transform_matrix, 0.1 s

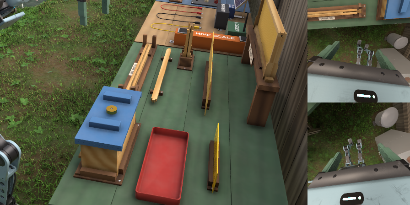R 391 -175 308, 0 0 -100, 0 -100 0, 110. L 528 225 302, 1 0 -100, 0 -100 0, 110. Base. Camera 1123 -637 698, -32 76 -57, 90 44 8
right matrix: 1.000 0.000 0.004 0.391 0.000 -1.000 0.000 -0.175 0.004 0.000 -1.000 0.308; gripper: 0.110
left matrix: 1.000 0.000 0.006 0.528 0.000 -1.000 0.000 0.225 0.006 0.000 -1.000 0.302; gripper: 0.110
base: 0.000 0.000 0.000

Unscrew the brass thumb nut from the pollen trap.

right matrix: 1.000 0.000 0.001 0.395 0.000 -1.000 0.000 -0.176 0.001 0.000 -1.000 0.306
left matrix: 1.000 0.000 0.002 0.532 0.000 -1.000 0.000 0.225 0.002 0.000 -1.000 0.300
base: 0.026 0.000 -0.010
